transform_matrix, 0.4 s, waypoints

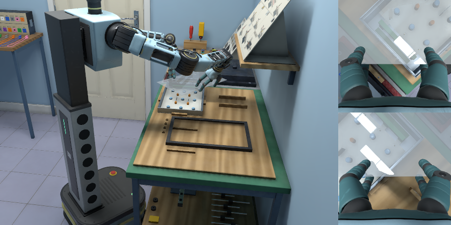R 583 -226 87, -1 50 -87, 100 1 0, 94, tips 19 -55 131, 19 55 131, -19 55 132, -19 -56 132. L 565 -23 87, 0 -50 -87, -100 -1 0, 112, tips 19 66 131, 19 -66 131, -19 -66 131, -19 66 131. Base. Camera -589 -1371 777, 55 69 -47, 79 -61 2
right matrix: -0.012 1.000 -0.007 0.583 0.867 0.014 0.498 -0.226 0.498 0.000 -0.867 0.087; gripper: 0.094; thumb: 0.019 -0.055 0.131; index: 0.019 0.055 0.131; middle: -0.019 0.055 0.132; ring: -0.019 -0.056 0.132
left matrix: 0.009 -1.000 0.004 0.565 -0.867 -0.010 -0.498 -0.023 0.498 0.001 -0.867 0.087; gripper: 0.112; thumb: 0.019 0.066 0.131; index: 0.019 -0.066 0.131; middle: -0.019 -0.066 0.131; ring: -0.019 0.066 0.131
base: 0.000 0.000 0.000

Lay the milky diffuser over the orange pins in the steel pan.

right matrix: -0.068 0.997 -0.041 0.579 0.864 0.080 0.497 -0.225 0.499 -0.002 -0.867 0.087; gripper: 0.095; thumb: 0.019 -0.056 0.132; middle: -0.019 0.055 0.131; ring: -0.019 -0.055 0.131
left matrix: 0.062 -0.997 0.043 0.548 -0.863 -0.075 -0.499 -0.028 0.501 -0.006 -0.865 0.087; thumb: 0.019 0.066 0.132; middle: -0.019 -0.065 0.132; ring: -0.019 0.064 0.132
base: 0.000 0.000 0.001
